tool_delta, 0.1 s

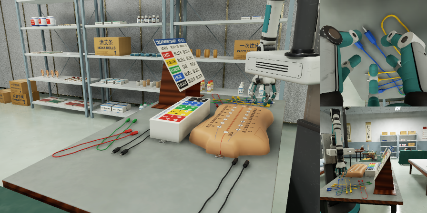R 512 335 1277, 0 100 0, 0 0 100, 58, tips 0 -45 147, 32 -10 147, 19 27 147, -19 27 147, -32 -10 147. Base. Camera 395, 0 27 96, 100 1 0

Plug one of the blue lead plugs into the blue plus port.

R499499507499500504479t500512499i489504499m493490499r507490499l511504499
